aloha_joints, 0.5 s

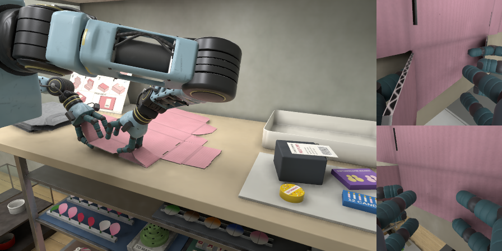R joints 70 70 -98 123 -76 39 -53, 362 -109 900, 1 68 -73, -2 -73 -68, 43, tips 19 -33 131, 19 26 130, -19 23 130, -19 -33 131. L joints 56 45 -84 118 -100 44 -27, 363 -21 898, -2 -69 -72, -1 -72 69, 46, tips 18 33 131, 19 -29 131, -19 -30 131, -19 34 131. Torso joints 725. Base. Camera -232 -637 1223, 85 40 -33, 43 -90 1
[0.985, 0.794, -1.466, 2.054, -1.749, 0.768, -0.479, 0.41, 0.018, 0.033, 0.131, 0.019, -0.029, 0.131, -0.019, -0.030, 0.131, -0.019, 0.034, 0.131, 1.214, 1.226, -1.712, 2.152, -1.331, 0.672, -0.930, 0.39, 0.019, -0.033, 0.131, 0.019, 0.026, 0.130, -0.019, 0.023, 0.130, -0.019, -0.033, 0.131, 0.725, 0.000, 0.000, 0.000]

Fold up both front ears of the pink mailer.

[1.202, 0.783, -1.386, 1.928, -1.552, 1.062, -0.537, 0.39, 0.019, 0.034, 0.131, 0.019, -0.027, 0.131, -0.019, -0.032, 0.131, -0.019, 0.033, 0.131, 1.392, 1.188, -1.600, 1.995, -1.259, 1.009, -0.898, 0.46, 0.019, -0.033, 0.131, 0.019, 0.035, 0.132, -0.019, 0.033, 0.131, -0.019, -0.033, 0.131, 0.726, 0.000, 0.000, 0.000]
